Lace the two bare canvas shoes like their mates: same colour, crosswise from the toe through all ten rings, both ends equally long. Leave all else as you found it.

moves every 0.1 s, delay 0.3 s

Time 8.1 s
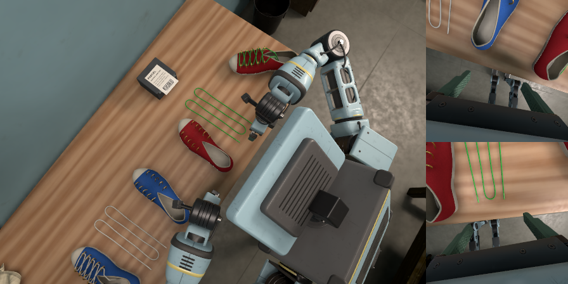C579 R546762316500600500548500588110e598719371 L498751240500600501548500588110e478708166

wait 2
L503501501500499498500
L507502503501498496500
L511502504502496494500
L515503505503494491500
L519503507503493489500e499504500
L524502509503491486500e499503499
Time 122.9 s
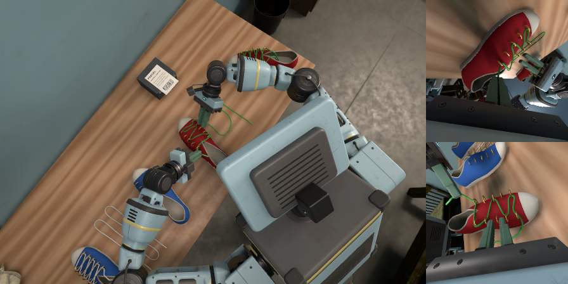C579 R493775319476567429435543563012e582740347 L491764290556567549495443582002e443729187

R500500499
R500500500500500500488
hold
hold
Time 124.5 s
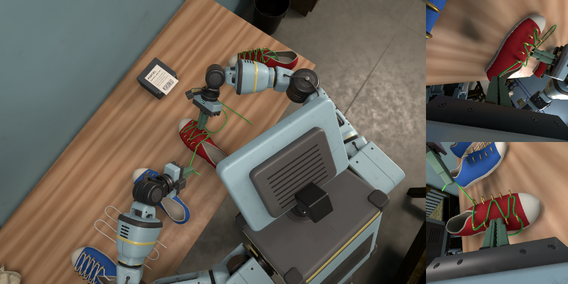C579 R492777317476567429436544563003e581741347 L484763273555575537522444580002e444728177

L487495464500510507500
L488495464500510507500
L488495464499510507500
L488495464498511507500
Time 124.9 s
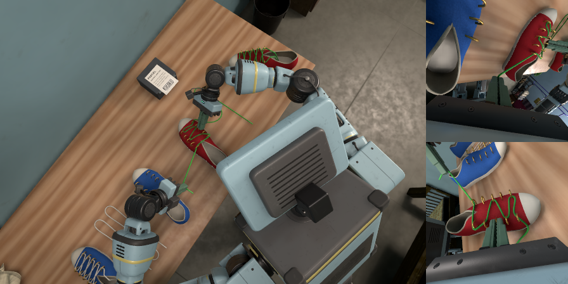C579 R492777318476567429436544563003e581741347 L478761257551581529540448575002e447728166

L489495467499510507500
L490496471499508506500
L493497478499506504500
L496498487499504503500
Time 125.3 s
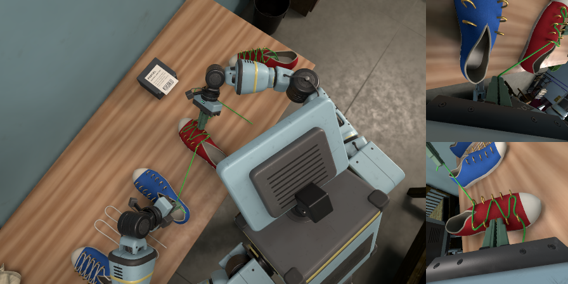C579 R492777318476567429436543563003e581741347 L473759241546586521557453568002e451729156

L498499494
hold
hold
hold
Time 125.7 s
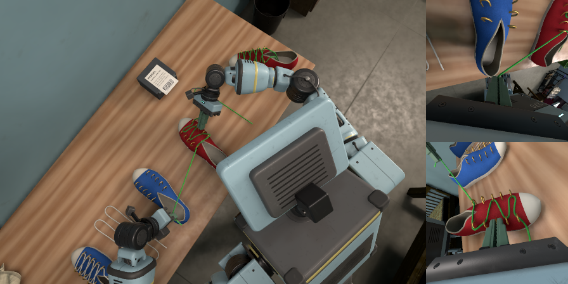C579 R492777318476567430436543563003e581741347 L470758233542589516565457563002e454729150

hold
hold
L500500500501500500500
hold
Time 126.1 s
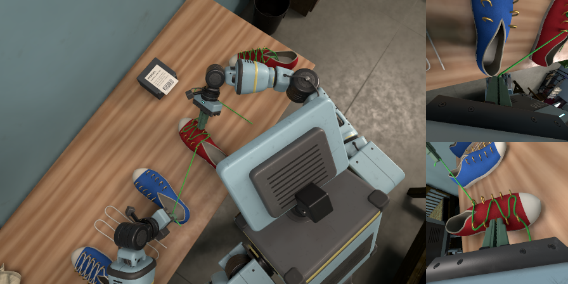C579 R492777318476567430436543563003e581741347 L470758233542589516565458563002e454729150

hold
R500500500500500500510 L502502507
R501499501500500500509 L504504514
R503494505 L506505521
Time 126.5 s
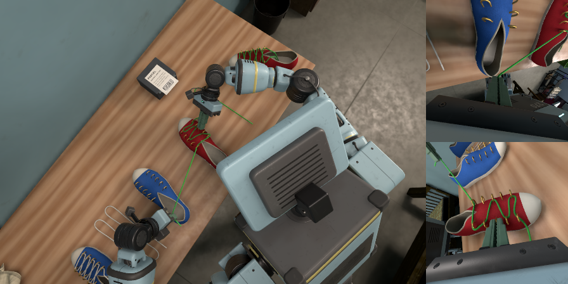C579 R492777318476567430436543563003e581741347 L470758233542589517565457563002e455729149

R506487508502500502513 L507505525
R511481499507500505500 L506504520
R516478487512499508500 L504503512
R517479482512499509500 L502501505
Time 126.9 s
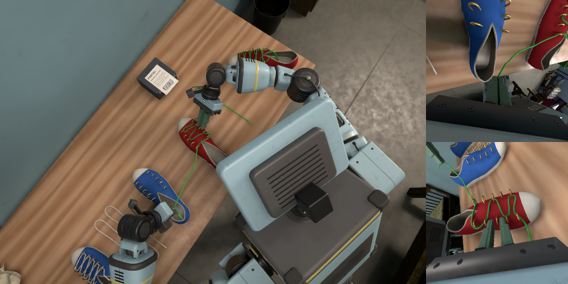C579 R493775319476567430436543563013e582740347 L472760240542589517565457563002e452729154

R515483484510499508500e522482509 Le500495500
R510489489507499505500
R506493493504499503500
hold
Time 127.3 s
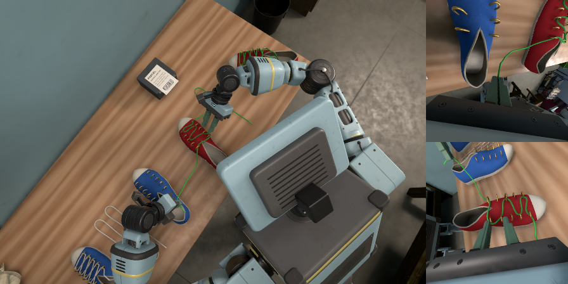C579 R500767314468574441431525568026e592734352 L474761245543589517565457563002e449728160

R500499499501500501500
hold
hold
R499500499500500497485
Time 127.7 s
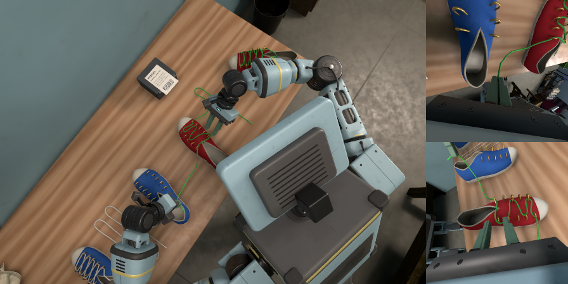C579 R502764311466576445429518569026e596730354 L474761245542589517565457563002e449727159

R498501498501501493500
R496501497503503489500
R495502496504504485500
R494502494504504483500
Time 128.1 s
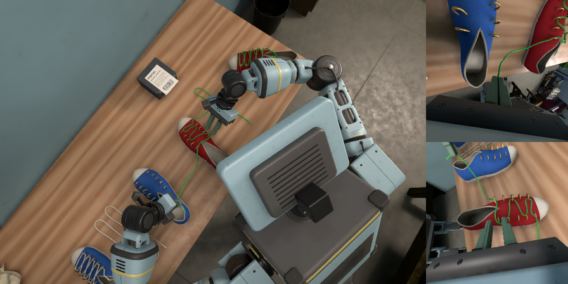C579 R502764311467577446430519569013e595729353 L474761245542589517565457563002e449727159

R493502494504504483500
R494502494504504482500
R494502494504504482500
R494502495504503484500e471489479
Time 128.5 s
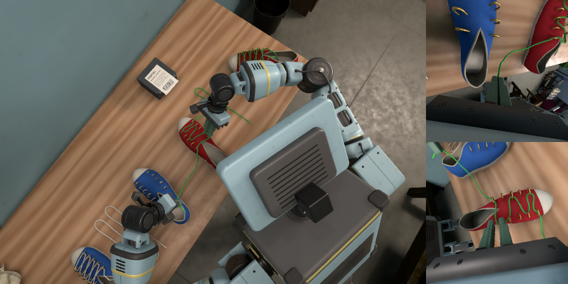C579 R500765309483586452440530574011e585724349 L474761245542589517565457563002e449727159

R495502495504503486500
R497504495503503490500
R499508495502502493500
R500509496
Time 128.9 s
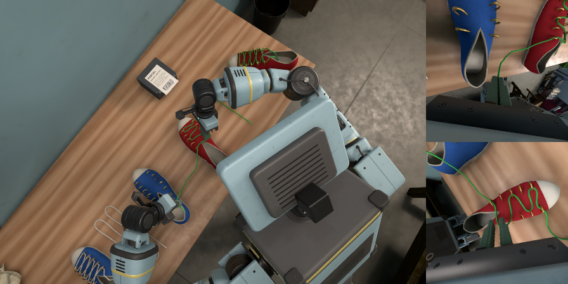C579 R497766307503591458454539580011e572719340 L474761245542589517565457563002e449727159

R500508496500500499500
R500505498
hold
hold
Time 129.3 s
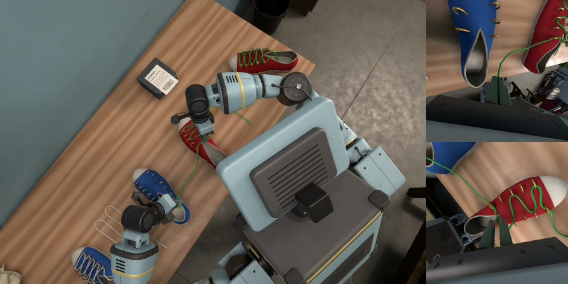C579 R496769305510591460459541582011e566719335 L474761245542589517565457563002e450727159

hold
R501501500
R501502499
R500503499
R500504499
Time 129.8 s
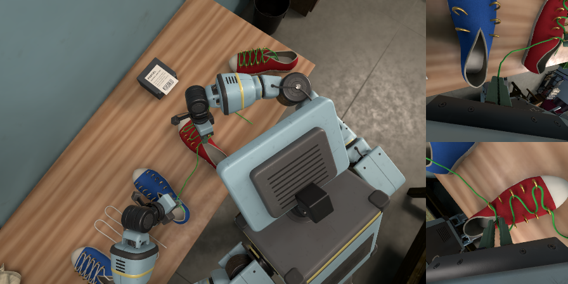C579 R496769305510591460459541582011e566720335 L474761245542589517565457563002e450727159

R500504499
R500503499
R500502499
R500500500
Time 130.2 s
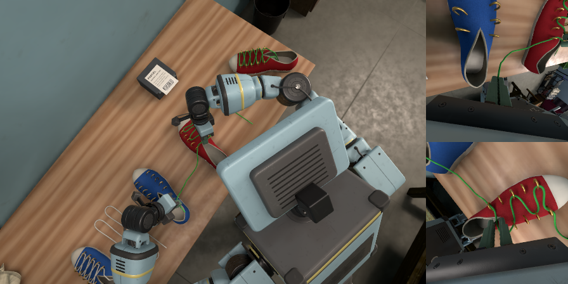C579 R496771304511591460459541582011e566720335 L474761245542589517565457563002e450727159

hold
hold
hold
hold
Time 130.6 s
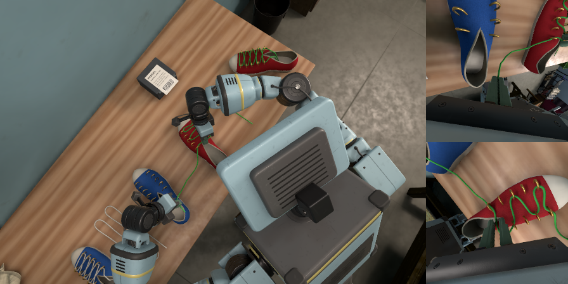C579 R496771304510591460459541582011e566721335 L474761245542589517565457563002e450727159

hold
R500500500500500500489
hold
hold
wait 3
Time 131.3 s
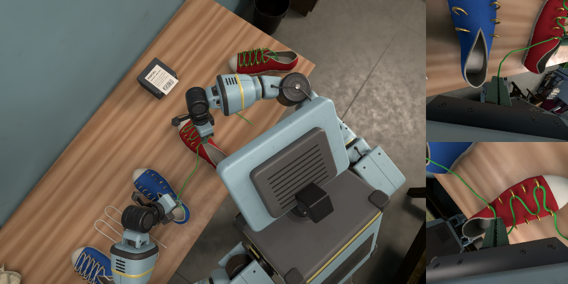C579 R496771304510591460459541582002e566721335 L474761245542589517565457563002e450727159

R501494501
R502488503
R501484505
R499483506
R494485508
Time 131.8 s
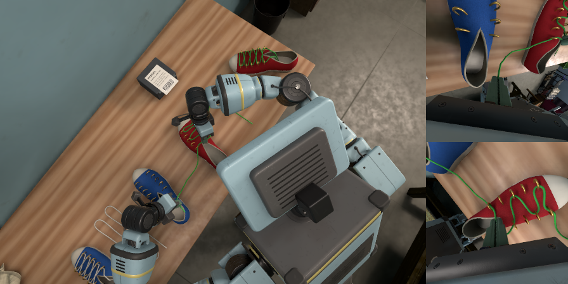C579 R497770304510591460459541582002e566720335 L474761245542589517565457563002e450727159

R489490508
R485499503
R484507497
R489513493
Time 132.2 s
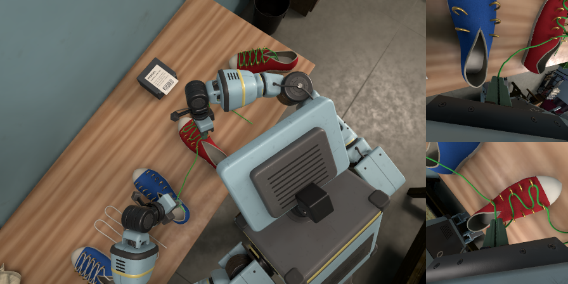C579 R496763307510591460459541582002e566718334 L474761245542589517565457563002e450727159

R495514490
R499512490e500502500
R499509492500500500510
R499504496
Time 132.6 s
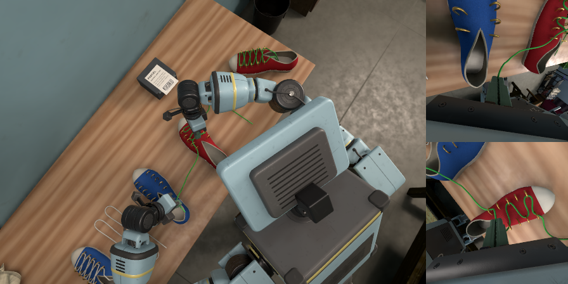C579 R490765307511591460459541582002e560720329 L474761245542589517565457563002e450727159

hold
hold
hold
R500496502
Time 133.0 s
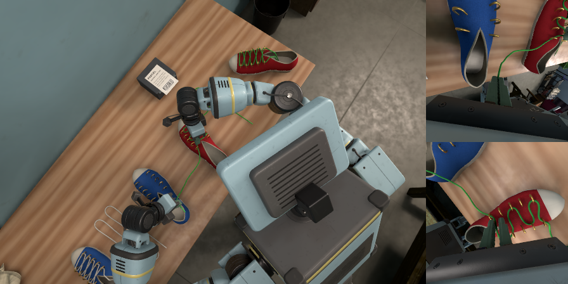C579 R489769304511591460459541582010e560721328 L474761245542589517565457563002e449727159

R500492504
R499488505
R499486506
R498488505
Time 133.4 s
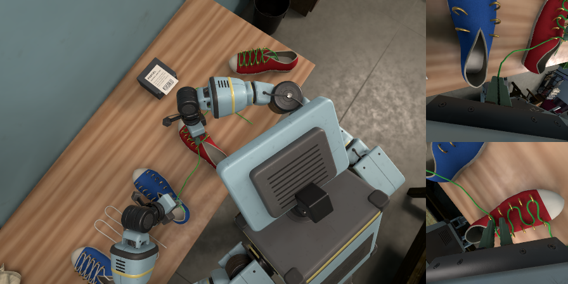C579 R489768304511591460459541582012e560721328 L474761245542589517565457563002e449727159

R499493503
R500497501
hold
hold
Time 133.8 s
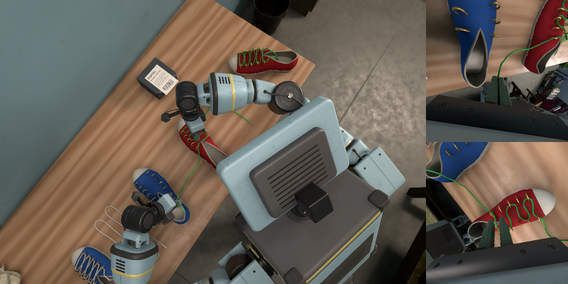C579 R489763306510591460459541582012e559719327 L474761245542589517565457563002e449727159

hold
R500502503498500502500
R501504505497499505500
R503508509494499508500
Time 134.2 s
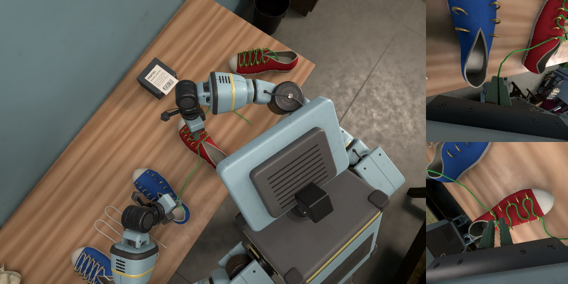C579 R488762306510591460459541582012e559718327 L474761245542589517565457563002e449727159

R504510513492499510500
R505512515490498512500e523517524
R505512515490498513500e525518523
R505512515490498513500e524520520
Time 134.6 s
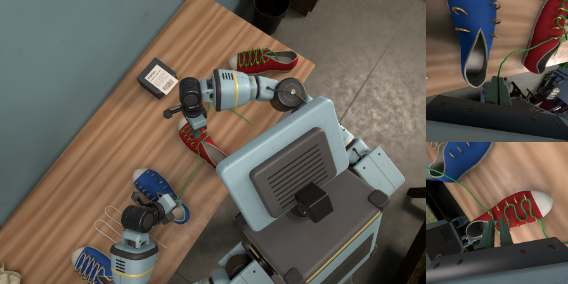C579 R489764308506590457456541580012e563721332 L474761245542589517565457563002e450727159

R505513515490498512500e522523516
R504510514490498511500e518522511
R503510511492499510500e514520508
R501509505495499507500e509515504
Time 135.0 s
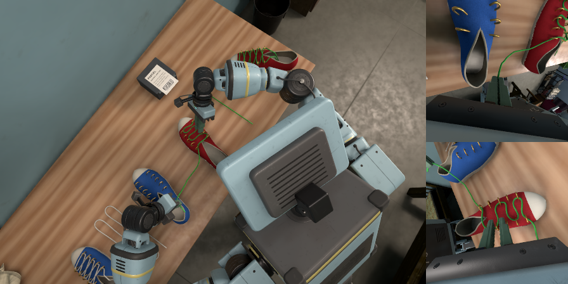C579 R491770315490581442445544571012e573729342 L474761245542589517565457563002e449727159

R500510499497499504500e504510502
R499509496498500502500
R498506495
hold
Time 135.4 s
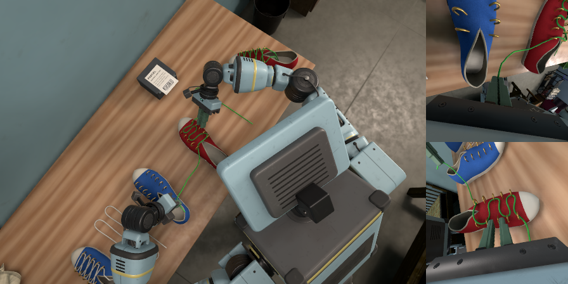C579 R493774319480571433437543564012e579737345 L474761245542589517565457563002e450726159

hold
R500501500500500500488
hold
hold
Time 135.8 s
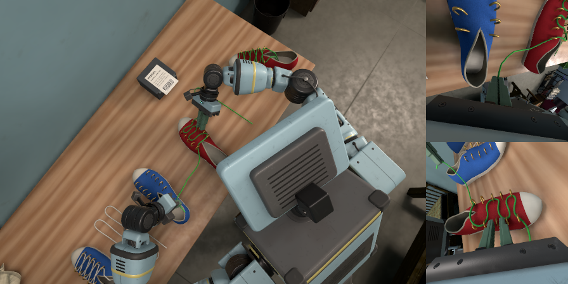C579 R492777318479570431436543563012e579739346 L474761245542589517565457563002e450727159

hold
L500500499
L498498493
L495497486
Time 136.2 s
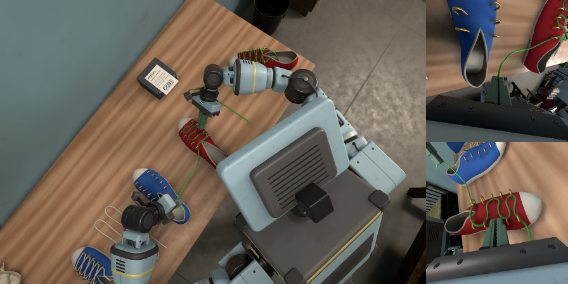C579 R492777318479570431436543563003e579740346 L474761245542589517565457563002e450727159

L493496480
L492495477
L493495481
L496497487
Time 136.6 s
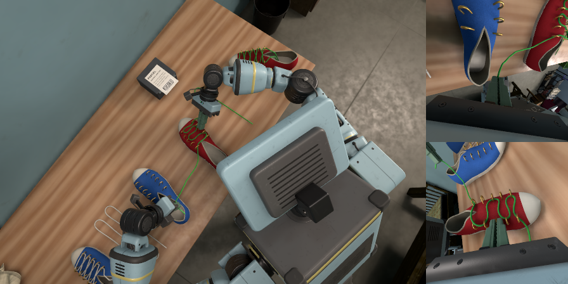C579 R492777318479570431436543563003e579740345 L473760242542589517565457563002e451727156

L498499493
hold
hold
hold
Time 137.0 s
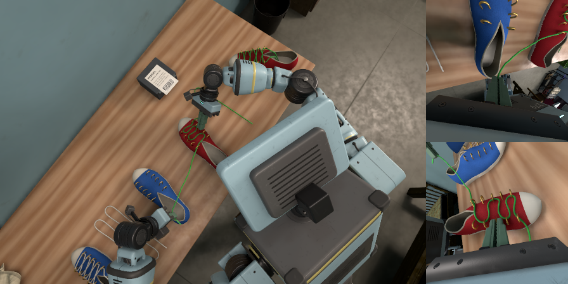C579 R492777318479570431436543563003e579740345 L470758234543589517565457563002e455729150

hold
hold
hold
L506502504499501500500
L514504508497503500500
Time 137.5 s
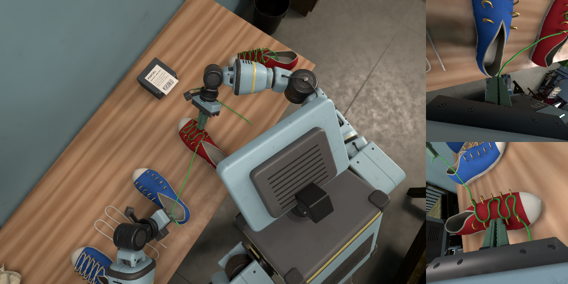C579 R492777318479570431436543563003e579739345 L470758233542589517565457563002e455729149

L525507514495505500500
R500500500500500500510 L534510520494507500500
R500500500500500500509 L538514522493508500500e483493543
R501499501 L537518523492508500500e484493547
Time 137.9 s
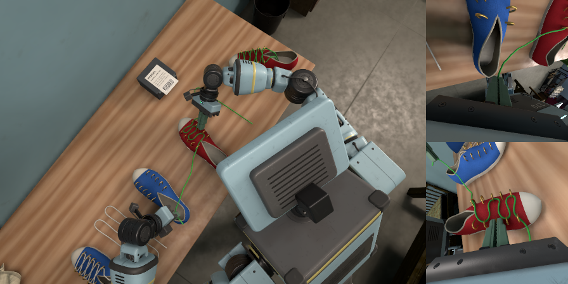C579 R492777318479570431436543563003e579739345 L474760235543589513567459562002e453728152

R502495505 L533525522493507500500e486497548
R503491510501499500512 L528532520494507500500
R504491515506497500500 L522534516495506500500
R505497517511495499500 L517533513496504500500
